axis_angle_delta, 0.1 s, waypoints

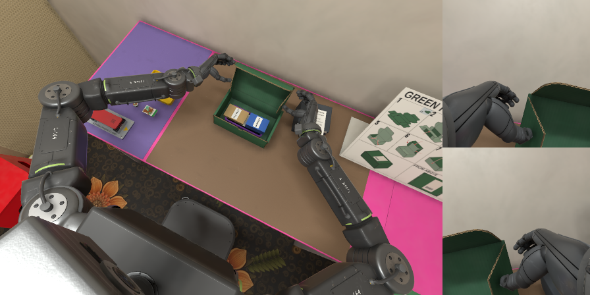R 639 -121 979, 45 77 -45, 89 -36 28, 51, tips 13 7 105, 18 70 105, 3 71 105, -10 71 102, -23 72 92. L 651 114 980, 39 -80 -45, -91 -28 -29, 50, tips 13 -7 104, 17 -71 106, 3 -70 105, -11 -71 102, -23 -72 92. Base. Camera 208 -53 1556, 29 12 -95, 44 -90 2

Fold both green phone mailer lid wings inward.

right position: 0.3 1.3 -0.3; rotation: 0.12 0.64 0.76 15.0; gripper: 5.2; thumb: 0.2 -0.1 0.0; index: 0.0 -0.1 0.0; middle: 0.0 -0.1 0.0; ring: 0.0 0.0 0.0; little: 0.0 0.1 0.0
left position: 0.2 -1.4 -0.2; rotation: -0.08 0.64 -0.76 14.8; gripper: 5.1; thumb: 0.1 0.0 0.1; index: 0.0 0.0 0.0; middle: 0.0 0.0 0.0; ring: 0.0 0.0 0.0
base: 0.1 0.0 0.0
